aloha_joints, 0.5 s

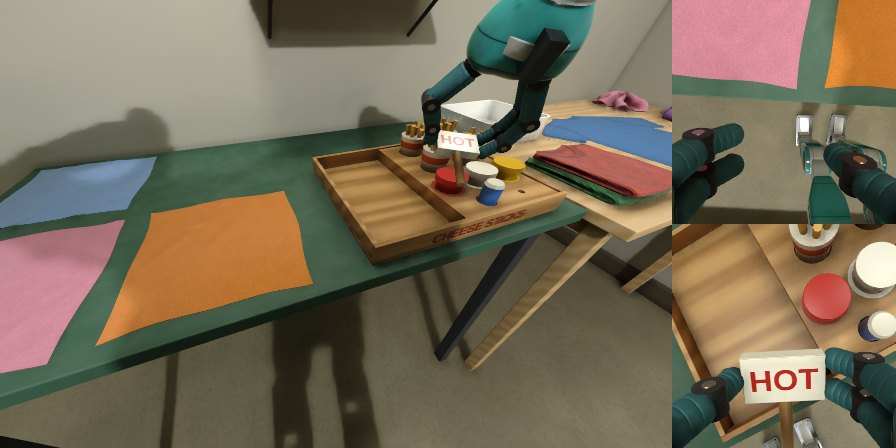R joints 41 67 -30 129 -123 96 -6, 423 -287 159, 38 -8 -92, -43 -90 -10, 52, tips 0 -35 145, 12 34 146, -12 34 146. L joints 64 72 -54 125 -93 91 -24, 362 241 163, 0 0 -100, 1 -100 0, 54, tips 0 36 146, 12 -35 146, -12 -35 147. Torso joints 487. Base. Head -20 40. Camera 188 -29 273, 72 -26 -64, -34 -94 0
[1.121, 1.261, -0.940, 2.181, -1.626, 1.595, -0.414, 0.43, 0.000, 0.036, 0.146, 0.012, -0.035, 0.146, -0.012, -0.035, 0.147, 0.714, 1.162, -0.523, 2.255, -2.154, 1.677, -0.099, 0.41, 0.000, -0.035, 0.145, 0.012, 0.034, 0.146, -0.012, 0.034, 0.146, 0.487, 0.000, 0.000, 0.000, -0.350, 0.700]

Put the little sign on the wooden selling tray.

[1.120, 1.260, -0.942, 2.180, -1.627, 1.595, -0.414, 0.43, 0.000, 0.036, 0.146, 0.012, -0.035, 0.146, -0.012, -0.036, 0.147, 0.466, 1.379, -0.372, 2.312, -2.208, 1.456, -0.330, 0.29, 0.000, -0.029, 0.144, 0.012, 0.029, 0.146, -0.012, 0.030, 0.146, 0.487, 0.000, 0.000, 0.000, -0.349, 0.700]
